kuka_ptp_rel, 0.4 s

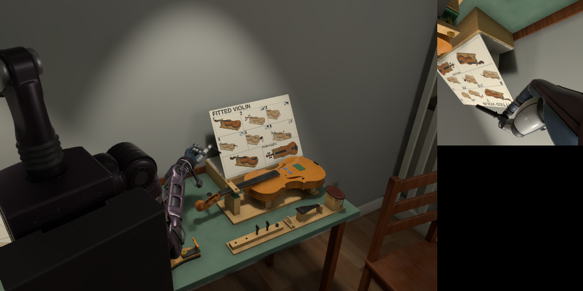R joints 2 12 43 99 -51 -28 -76, 347 -610 269, -8 -90 42, 81 -30 -50, 0, tips 13 28 105, 14 43 105, 5 37 56, -9 35 50, -18 34 45. Torso joints 805. Base. Camera -533 97 903, 66 -57 -49, -66 -75 -1

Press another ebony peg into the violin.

PTP_REL {A1 7.17, A2 0.19, A3 -6.01, A4 -7.22, A5 -0.32, A6 -20.91, A7 -8.10}
